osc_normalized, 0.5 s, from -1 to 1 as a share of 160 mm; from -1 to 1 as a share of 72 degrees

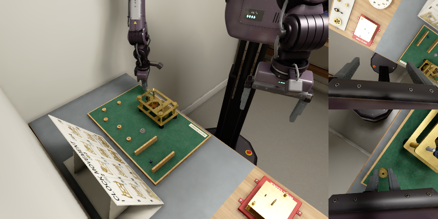R 203 -479 62, 0 0 -100, 96 27 0, 20. L 540 62 407, 0 0 -100, 0 -100 0, 110. Base. Camera 999 -26 811, -64 -28 -71, -38 92 -2

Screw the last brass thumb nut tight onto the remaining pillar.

[0.039, 0.056, 0.226, 0.001, 0.001, 0.366, 0.99, 0.000, 0.000, 0.000, 0.000, 0.000, 0.000, -1.00, 0.000, 0.000, 0.000]
